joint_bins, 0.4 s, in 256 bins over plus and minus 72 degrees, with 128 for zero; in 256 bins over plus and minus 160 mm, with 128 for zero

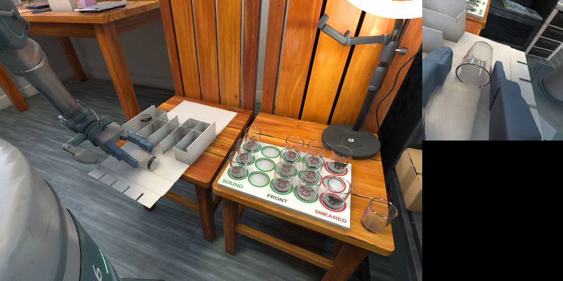R joints -83 98 54 -37 90 -17, 231 410 452, 50 -78 -37, -84 -54 0, 59. Torso joints 32. Base. Camera 249 -139 901, 31 72 -62, 90 -44 -7

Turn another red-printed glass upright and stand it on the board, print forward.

128 130 125 129 130 127 113 128 128 128 128
